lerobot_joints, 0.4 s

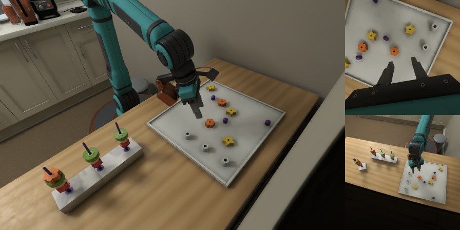R joints 1 -5 109 14 61 133, 660 36 114, 26 21 -94, 64 -77 0, 47. Camera 975 -306 540, -58 42 -70, 63 77 -6
{"j1.pos": 1.2, "j2.pos": -4.7, "j3.pos": 108.8, "j4.pos": 14.4, "j5.pos": 61.4, "j6.pos": 133.5, "grip.pos": 43}

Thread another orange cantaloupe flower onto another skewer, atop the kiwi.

{"j1.pos": -3.5, "j2.pos": -2.7, "j3.pos": 111.7, "j4.pos": 15.2, "j5.pos": 55.9, "j6.pos": 133.5, "grip.pos": 43}
